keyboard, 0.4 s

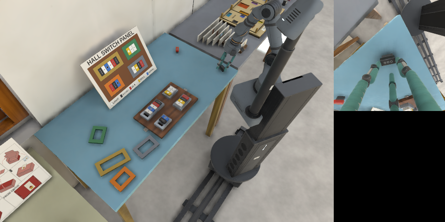R 403 1233 1244, -26 96 -13, 81 15 -56, 51. Base. Camera 2219, 1 82 57, 100 -1 0

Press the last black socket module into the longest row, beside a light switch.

> a5 r11 s5 q1 x11
